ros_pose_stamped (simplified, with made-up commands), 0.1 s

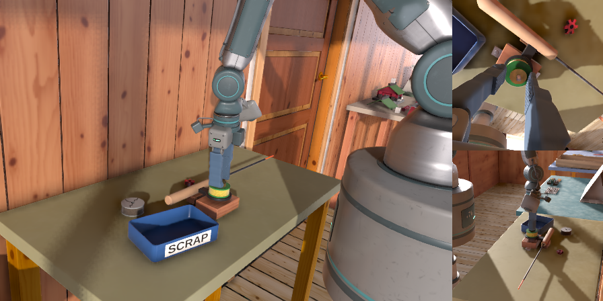R 480 -11 91, 3 -13 -99, 26 -96 13, 40. Camera 2 755 466, 50 -80 -32, -82 -56 11
pose: {position: {x: 0.4802, y: -0.0108, z: 0.0914}, orientation: {x: 0.989, y: 0.131, z: 0.007, w: 0.067}}
gripper: {position: 0.0396}

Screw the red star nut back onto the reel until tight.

pose: {position: {x: 0.4919, y: -0.0179, z: 0.1111}, orientation: {x: 0.993, y: 0.096, z: 0.004, w: 0.067}}
